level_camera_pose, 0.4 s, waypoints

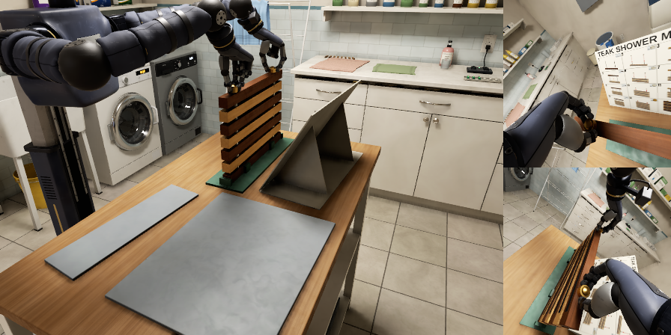R -55 257 995, 0 100 0, 51 0 86, 18, tips 14 30 124, 24 63 125, 7 62 125, -10 40 58, -21 40 53. L 70 257 1247, 0 100 1, -98 0 -22, 19, tips 16 -28 124, 24 -62 125, 7 -62 125, -10 -40 59, -21 -40 54. Base. Camera 550, -1 46 89, 100 1 0
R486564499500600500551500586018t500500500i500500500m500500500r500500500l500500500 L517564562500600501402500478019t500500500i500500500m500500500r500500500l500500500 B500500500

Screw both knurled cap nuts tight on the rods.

R487564499499600500596501528003t503513496i499493498m500494498r500501498l500500499 L518564562500600501414500551004t500488497i499505498m499507497r499498497l500498498 B500500499
